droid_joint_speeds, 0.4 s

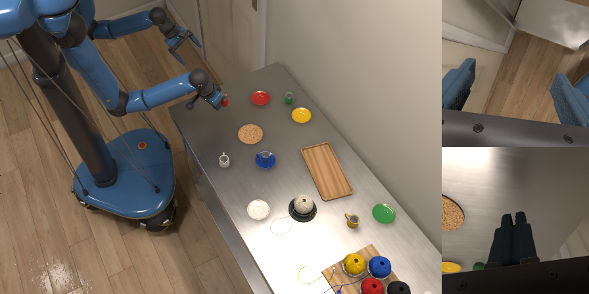R joints 3 4 108 12 -98 -38, 505 -192 92, 24 20 -95, -62 78 1, 4. L joints -12 -16 124 3 -78 129, 431 129 91, 48 -16 -87, -80 -49 -35, 94. Torso joints 737. Base. Camera 443 -1333 1441, 3 57 -82, 99 -14 -6

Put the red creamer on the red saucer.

[-0.31, 0.48, -0.64, -0.29, 0.32, 0.89, 1.00, 0.00, 0.00, 0.00, 0.00, 0.00, 0.00, 0.00, 0.000, 0.000, 0.000, 0.000]
